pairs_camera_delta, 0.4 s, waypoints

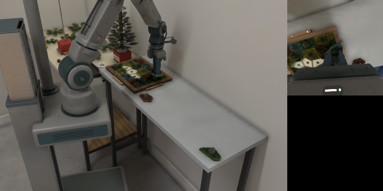R 66 -132 1571, 1 83 55, 39 51 -77, 21. Camera 1621, -1 -83 -55

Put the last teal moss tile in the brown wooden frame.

position x=-111 y=-57 z=+87 rotation rx=-0.3 ry=-3.7 rz=-2.2 grip=-3
